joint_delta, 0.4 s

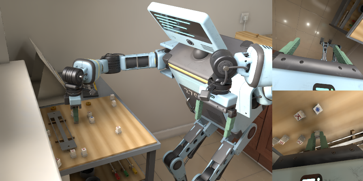R joints 119 28 -75 63 -99 99 52, 660 -237 39, 1 1 -100, 32 95 1, 15. L joints 16 127 39 113 128 -90 41, 420 323 229, 0 0 -100, 0 -100 0, 110. Torso joints 288. Base. Camera 1058 786 697, -52 -73 -43, -82 57 3

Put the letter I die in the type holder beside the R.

R510501503502504511501485 B500500500
